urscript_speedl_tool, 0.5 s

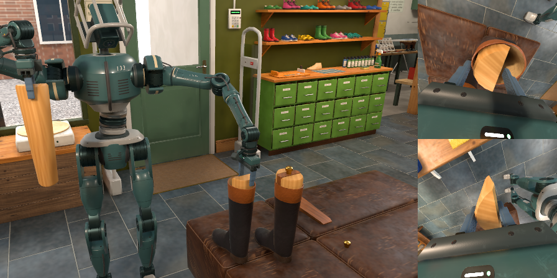R -608 264 1196, -1 100 2, -31 -2 95, 43. L 161 679 1376, -4 100 5, -48 -6 88, 71. Base. Camera 1557, 0 34 94, 100 0 0

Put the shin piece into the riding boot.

speedl(in_tool([0.000, 0.000, 0.000, 0.00, 0.00, 0.00]), a=5) # right
rq_move(178) # right
speedl(in_tool([0.114, 0.060, -0.127, 0.02, 0.01, -0.46]), a=5) # left
rq_move(91) # left
set_base([0.000, 0.000, 0.000])
